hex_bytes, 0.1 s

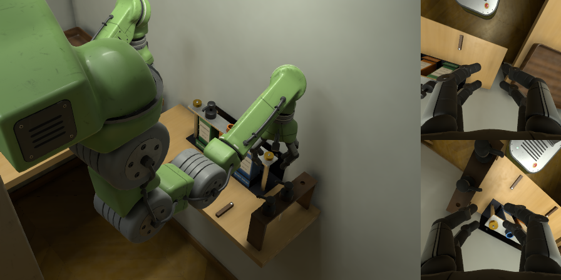R 204 880 821, 0 100 1, -98 0 18, 46, tips 18 -31 146, 18 31 147, -18 31 146, -18 -31 147. L -171 861 1074, 0 100 0, -88 0 48, 36, tips 19 26 146, 18 -25 147, -18 -25 147, -18 25 146. Base. Camera 1089, 3 71 71, 100 -5 0

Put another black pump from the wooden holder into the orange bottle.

89E73E82A7FE7F68CFA20800800800800800800800800800800800800800800800800800800B75800800800800800800800800800800800800800800800
